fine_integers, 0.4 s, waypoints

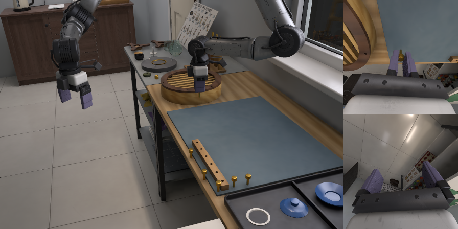R 558 -85 198, 0 0 -100, 0 100 0, 94. L 110 133 120, 1 0 -100, 79 62 1, 14. Base. Camera 1213 772 669, -72 -51 -46, -56 83 -4
55820,-8500,19826,-2,-31415,2,9400,11009,13250,12006,13701,28227,67,1420,0,0,0

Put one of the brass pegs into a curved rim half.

55815,-8516,19813,0,-31419,2,9400,1645,1016,14036,15667,27227,33,14,1,-8,2
